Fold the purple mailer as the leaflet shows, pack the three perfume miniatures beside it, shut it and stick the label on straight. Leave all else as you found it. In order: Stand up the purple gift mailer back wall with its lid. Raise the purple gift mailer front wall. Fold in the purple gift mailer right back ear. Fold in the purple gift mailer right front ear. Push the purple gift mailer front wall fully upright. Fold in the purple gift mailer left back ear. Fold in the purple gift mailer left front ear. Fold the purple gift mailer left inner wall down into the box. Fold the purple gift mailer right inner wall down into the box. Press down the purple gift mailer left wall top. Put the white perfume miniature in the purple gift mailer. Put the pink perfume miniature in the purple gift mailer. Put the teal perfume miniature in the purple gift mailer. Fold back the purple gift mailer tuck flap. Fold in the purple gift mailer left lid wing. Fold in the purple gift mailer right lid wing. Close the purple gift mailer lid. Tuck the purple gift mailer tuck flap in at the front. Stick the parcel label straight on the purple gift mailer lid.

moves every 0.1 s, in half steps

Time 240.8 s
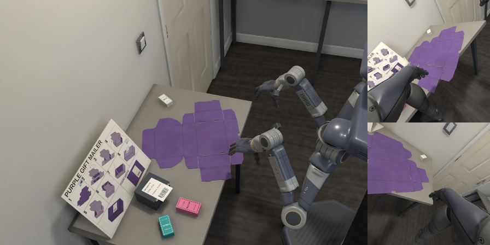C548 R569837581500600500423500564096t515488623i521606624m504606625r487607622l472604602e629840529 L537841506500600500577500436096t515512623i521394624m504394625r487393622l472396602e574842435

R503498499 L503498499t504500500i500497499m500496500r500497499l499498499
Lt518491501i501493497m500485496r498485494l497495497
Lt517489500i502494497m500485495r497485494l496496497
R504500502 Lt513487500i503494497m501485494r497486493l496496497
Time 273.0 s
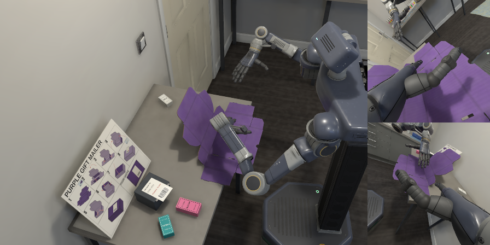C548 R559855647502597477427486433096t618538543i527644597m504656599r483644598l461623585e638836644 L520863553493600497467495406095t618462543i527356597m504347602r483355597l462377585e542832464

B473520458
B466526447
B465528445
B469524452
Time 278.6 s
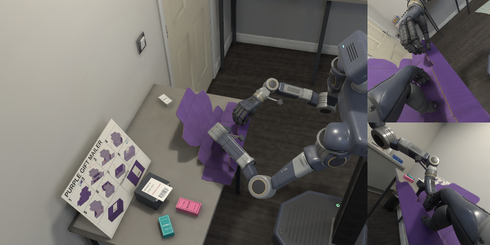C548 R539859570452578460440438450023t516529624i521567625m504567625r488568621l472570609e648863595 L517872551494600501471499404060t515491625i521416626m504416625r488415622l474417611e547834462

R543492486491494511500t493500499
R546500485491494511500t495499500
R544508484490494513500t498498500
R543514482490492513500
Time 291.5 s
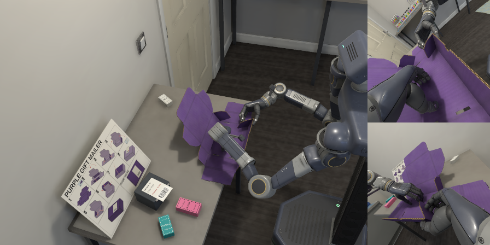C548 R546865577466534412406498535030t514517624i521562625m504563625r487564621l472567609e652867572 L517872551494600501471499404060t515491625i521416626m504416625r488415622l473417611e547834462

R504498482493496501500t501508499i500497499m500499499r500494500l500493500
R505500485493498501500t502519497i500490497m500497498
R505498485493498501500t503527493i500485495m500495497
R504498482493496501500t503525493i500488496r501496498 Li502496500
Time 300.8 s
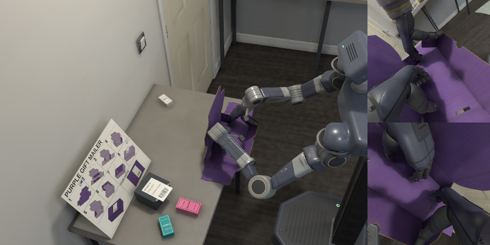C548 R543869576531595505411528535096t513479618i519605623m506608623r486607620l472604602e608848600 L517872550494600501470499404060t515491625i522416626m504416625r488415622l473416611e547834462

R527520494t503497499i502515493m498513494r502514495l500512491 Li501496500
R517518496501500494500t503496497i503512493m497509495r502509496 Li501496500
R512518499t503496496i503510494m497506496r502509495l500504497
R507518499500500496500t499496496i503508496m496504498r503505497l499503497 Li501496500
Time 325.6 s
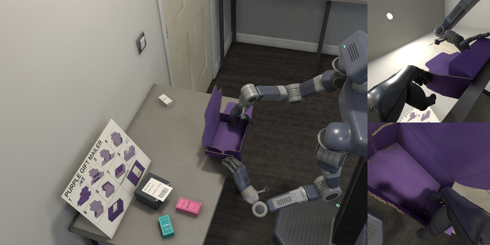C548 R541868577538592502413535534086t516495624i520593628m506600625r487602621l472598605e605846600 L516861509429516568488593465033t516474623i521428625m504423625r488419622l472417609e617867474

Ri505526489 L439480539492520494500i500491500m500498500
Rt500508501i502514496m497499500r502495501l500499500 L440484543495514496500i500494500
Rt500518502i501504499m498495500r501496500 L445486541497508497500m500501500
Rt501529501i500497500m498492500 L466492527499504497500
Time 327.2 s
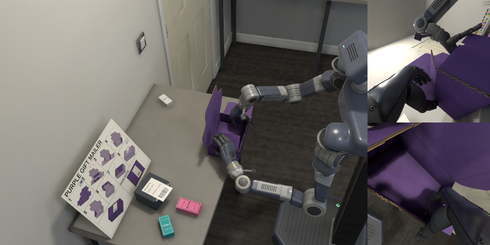C548 R541868576538593502412535533091t515490624i519592628m506600626r486603621l472601604e605846600 L507854536438532571481582446051t515486625i521421625m504420625r488419622l472417609e602867460

Ri503518494 L505510519457500514500
R505524502t500501500i503516495m497504499r503499500l500502499 L504514517459502515500i501499500
Rt500509502i502508498m498499500r502491500l500496502 L504522517459502515500t501500500
Rt500518504i501501500m498495501 L503524514458502512500
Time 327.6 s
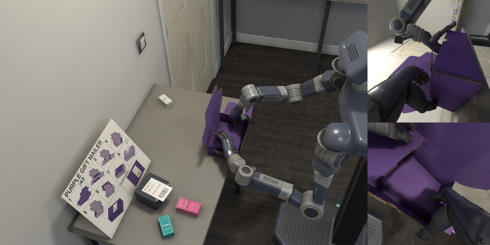C548 R541868576538592502413535534091t515491624i519593628m506601625r486603621l472602604e606846600 L508858539433547557473556422052t514487624i520420626m504420625r488419622l472417609e598866457

Rt500522504i501498501m498494501 L500520511457502509500i501499500e464488473
Rt500512502i501502499m498497500 L499516508457502509500t502499500e453482468
Rt500505501m498497500r501497500l501498501 L498512505457502509500
Rt500501500i502504499m498498500 L497512503457502509500t501499500
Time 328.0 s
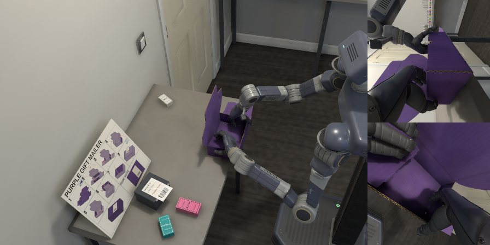C548 R541868576538593502412535533080t515500626i519593627m506598626r486597622l472597606e606846600 L508861540430558541469526409053t515487624i521419626m504420625r488419622l472417609e589862451

Rt500498500i502505499m498499500 L497514501456500511500
Rt500498500i502506499m498500500 L497520501457500514500i501501499
Rt500497500i502507499 L497526501459500515500t499500500
Rt500499500 L497522501467500510500
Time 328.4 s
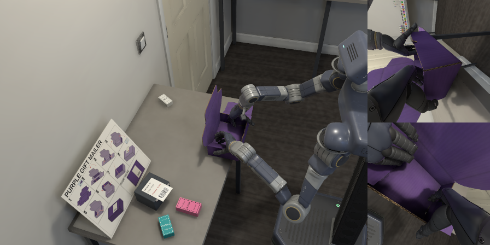C548 R541868576538593503412535534086t515494625i520592627m506598626r486595622l473596607e605846600 L507865539424561522467493406052t515487624i521419625m504420625r488419622l472417609e580859450

Rt500499500i501508499
L498504499495500502500
Li501501501
hold
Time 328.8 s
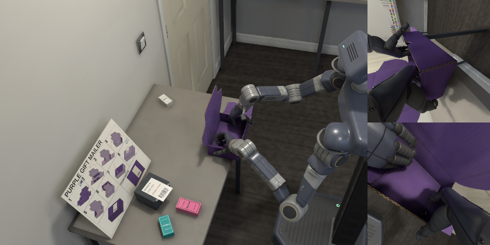C548 R541868576538593503412535533087t515493625i519592628m506598626r486595622l473596607e605846600 L507866539423561517468486406052t515487624i521419625m504420625r488419622l472417609e578858450

Rt500499500i502510498m498504500r502508500l499506497 L499502502t500495500i500500501m500505500r500505500l500505500
L497506503497500497500
L495508502493500495500t500495500m500505500r500505500l500505500
L495506502493500497500t500496500m500505500r500506500l500505500
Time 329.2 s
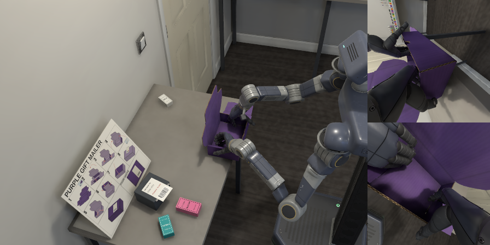C548 R541868576538593503412535534088t515493624i519593628m506600626r486602622l472601604e606846600 L507867539424563516467484407045t515482624i521419626m504425625r488423622l472422609e576857450

Rt500498499i502512497m498504499r502501500 L497504501493500501500t500496500m500505500r500506500l500505500
Ri502514496m497504499 L498502499492500503500t500496500m500505500r500506500l500505500
Rt500499500i503516496m497505499r503501500 Lt500501500m500505500r500506500l500505500
Ri503517495 L498500499m500505500r500506500l500505500
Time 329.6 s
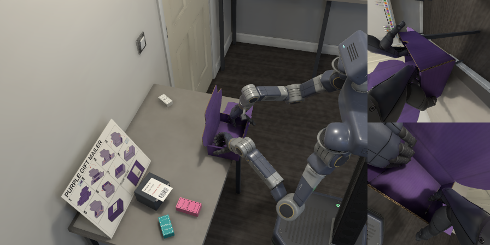C548 R541868576538593502412535533091t515491624i519593628m506601625r486603622l471602604e606846600 L507867539423563514467480408039t515478624i521418626m504430626r488430622l472428609e574856450

Ri503518494m496505499 L498500499503498499500t501493499i500504499m500502499r500499500l501499500
Ri504520493r504499500 L496500498505498498500
Ri504521493 L495500496505500498500
Ri504523492m495504500 L495498496508500497500t500493499i500505500m500504499r500500499l500501500
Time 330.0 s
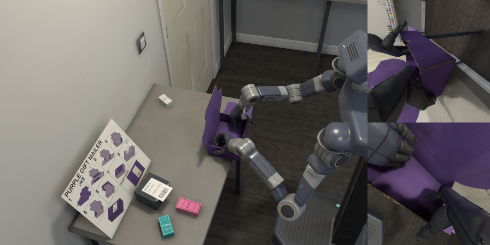C548 R541868576538592502413535533092t515491624i520594627m506602625r486604621l471602604e606846600 L507867538424563515468483407035t516475624i521420625m504431625r488430622l473428609e576857450

Ri504524491 L495498496511500496500t500493499m500505499
Ri505525491r504498500 L496500494511500494500t500493499i500506500m500506499r500501500
Ri505526490m495504499 L496500494513500495500t500492498i500506499m500506498r500502500l500502500
Ri505527489m494504499 L495498496516500494500t500491498i500507499m500507498l500502500
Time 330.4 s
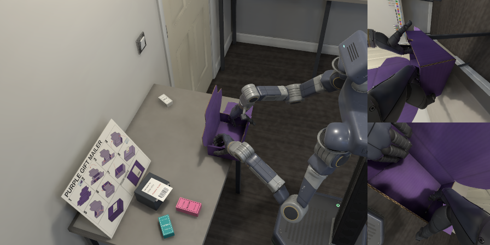C548 R541868576538592502413535533092t515491624i520595627m505602625r487604621l471602604e606846600 L506867537426564521467493406027t515471624i521424625m504433625r488432622l473430609e579858449

Ri506528489r504498501 L495498496518500493500t500491497i500506499m500507498r500503500l500502500
Ri506528488 L497498497521500492500t500490497i500505499m501507498l500502500
Ri506528488r505497501 L496498498523500493500t500489497i500505499m501507498r500502500
Ri506529487m494501500 L498498499521500492500t500489497m501508498
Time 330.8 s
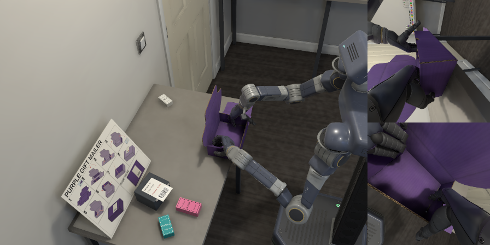C548 R541868576538593502412535533096t515491624i521600626m505605625r487604621l471602604e606846600 L506866536430564531467509406021t516468623i521429624m504436625r488435621l472433609e584860449

Ri506527487 L498498499521500492500t500487496i500504500l500501500
L498500499520500494500t500486496i500504500m500509497r500501500l500502500
Rm493500500 L498498499516500494500t501484495i500504500m500510497r500502500
Ri503509494m493500500 L499498502508500497500t501483494i500504499m500511496l500502500
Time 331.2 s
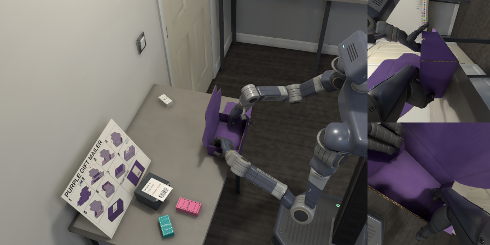C548 R541869576537593502412534534096t515491624i526624615m505602625r487601622l471602604e606846600 L506866536433562540468525408017t515467623i521432624m504436626r488436621l472434609e588862450

Ri497489506 Lt501482494i500504499m500512496r500502500l500502500
Ri495480510m493503500 Lt501481493i500504499
Ri496481509m493503501r505501499 Lt502480493m500512496r500502500
Ri497483507r505502499 L502498505t501485495m500508497r500501500
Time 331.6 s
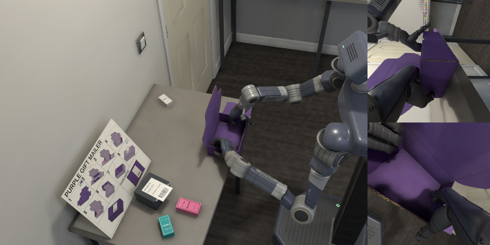C548 R540869576536593503412533534096t515491624i522613621m505601625r487600622l471602604e606847600 L505866536433562541468525409014t515466623i521435624m504438626r488438622l472436609e588862450

Ri498483506m493504500r505503499 L504496515t500496499i500501500m500502499r499500500
Ri499482506m493505500 L507494523t500501500i500498500m500499500r500498500l500499500
Ri500485504r506504499 L508496521492500503500t500501500i500496501m500497500r500497500l500497500
Ri501485504m492506499r506504498 L507502514484500506500t500498499i500496500m500496500r501495500l500495500e480490491
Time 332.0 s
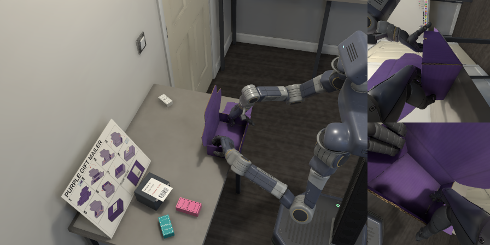C548 R540869576536593502412533534096t515491624i520605624m504601626r487602622l471602604e606847600 L506865538432562539468523408025t515474625i521433624m504437626r488436622l472435609e587862450

Ri501485504 L504506511477502507500t499499499i500496500m500494500r500494500l500494500e472488490
Rt501500500 L504508511472502510500t500500499i500494501m500493500r500493500l500492500e467486495
Rm492505499 L504510511467500510500t500500499i500493501e465486500
Rm492505499 L503510508467500512500t500500499i500494501l500497500
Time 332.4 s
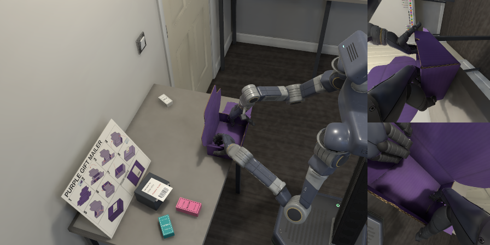C548 R540868576536593502412533534096t515491624i520602626m504602626r487603622l471602604e606847600 L507866539429564529467506406035t515478624i521426625m504430626r488429622l472427609e581859449

Rt500501500i502489502 L502510505468500512500i500496500
L500508504472500510500t501497500i500499500m500502499r500503500l500503500
Ri502491501 L498504504482500505500t501491499i500506499m500504498r500504500l500504500
Ri501492502m492506499r507502499 L499502502t502482497i500512499m500506499
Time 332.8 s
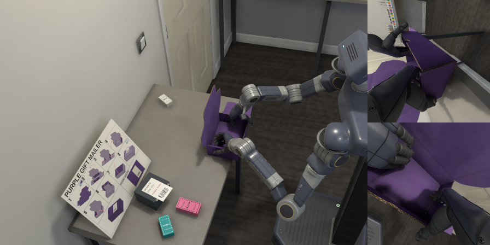C548 R540868577536593502412533534094t515491624i521600626m504602626r487603621l471602604e606847600 L507867539424563515467483407039t515479624i521421625m504430625r488429622l472428609e575856450

Ri501492502 Lt502472492i500516497m500507498
Ri501493502 Li500513498
Lt502477493m500504499r500502500l500502500
Ri502494501 L505502509t503470489i500510498m500504499
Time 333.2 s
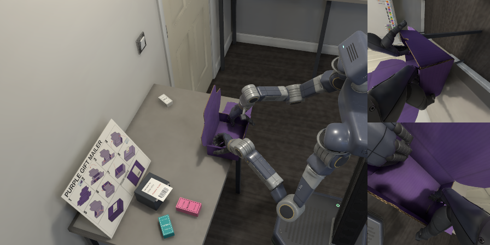C548 R540868576536593502412533535094t515491624i520600626m504602626r487604621l471602604e606847600 L506867538424563514468482407021t515471623i521433624m504437623r488432622l472430609e575856450

L504502506498502499500t504469488m500504499
Ri503495501 L504500506501502498500t504467487i499513497m500506499r500504500l500504500
Rm491506498 L504500506505502498500t504468486i499515495m501507498r500504500
Ri503496501r507501499 L505500504508502497500l501504500
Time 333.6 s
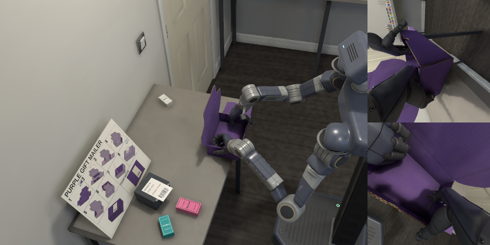C548 R540868576536593502412533535095t515491624i520600626m504603626r487604621l471602604e606847600 L506867537424563515468483407017t515468623i520433624m504439624r488436622l472434609e575856449

L503498503511500496500i500515495
L502498501511500496500i500514496m500508497
Ri503497501 L502498501512500497500
L502496501516500494500t503471487
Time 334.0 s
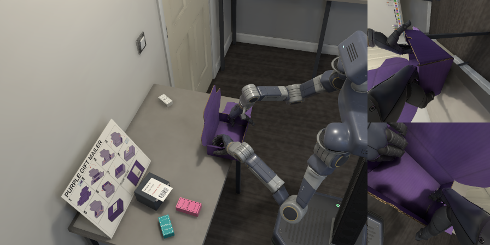C548 R541868576536593502412533535095t515491624i521600626m504602625r487604621l471602604e606847600 L505867536425564519468490406014t515466623i521435624m504439624r488437622l473436609e578858448

L502496501521502492500
Ri503498501r507500499 L503494503523502493500t504470487i500515496m501511496r500503500l500502500
L503494503523500493500m501512496
Ri503499500 L503494503523500493500i499512496m500512495r500503500l500502500
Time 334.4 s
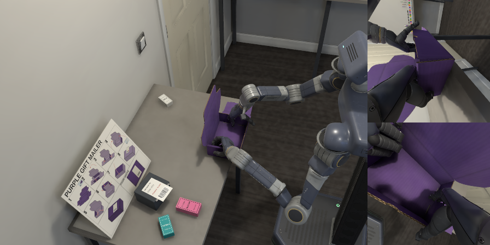C548 R541868576536593502412533535095t515491624i521600626m504603625r487603621l471602604e606847600 L505867535429564529467507406007t514463622i522440624m505440624r488439622l473438609e583860448

L503492503523500493500m500512494
Ri503500500m491505499r508501500 L504492506523502493500t505471486i499508497m500513494r500506498l500502500
Ri503501500 L504492506520502494500i500507498r500507497l500503500
L504494506513500495500i500506498
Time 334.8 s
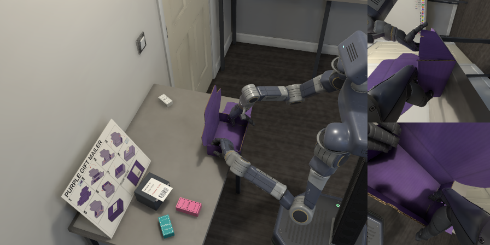C548 R541868577536593502412534535095t515491624i521600626m504603625r487604622l471602604e606847600 L505866535433563539468523408004t513462623i520444623m504442625r487439622l473440609e587861449

Ri503502500 L502492505507498499500r501508497
Lt507470486i500505498
Ri503502499 L504492506504500502500m500513493
Ri503503499r507499499
hold
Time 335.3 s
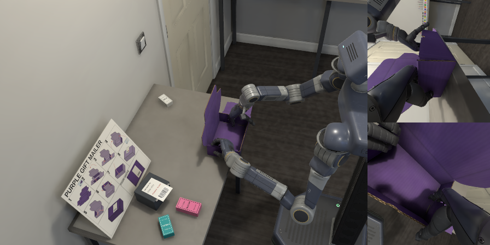C548 R541868577536593501412534535095t515491624i521600626m504603625r488604622l471602604e606847600 L505866535433563540468524408004t513462623i521444623m504442625r488438622l473442609e588862449

Ri503504499m490505499 Lt507472487i499503499m501512494
Ri503505498 L503494508495500507500t507479491i500499500m501510495r500507497
L504498511484498511500t506483494i500497501m501509495
L504500511480498515500t505486495i500496501r501505498e489494495
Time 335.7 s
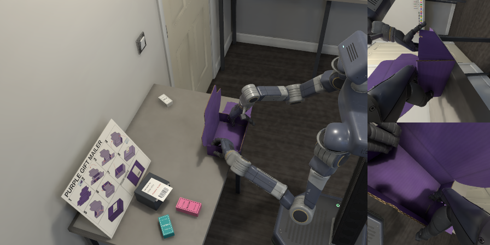C548 R541868577537593502412534535095t515491624i521600626m504603625r487603621l471602604e606847600 L505867535431563536468517407005t514463623i521442623m503442625r487440622l473442609e587861449

Ri504506498 L506504511479500517500t504488496i500501499r501503499
Rm490504499 L505510509478500516500t504489497i500502499m501508496
L505514509478500515500t504490498i500501500m501507497r500501500
Ri504506497 L505520509485500509500t504491497m501506497
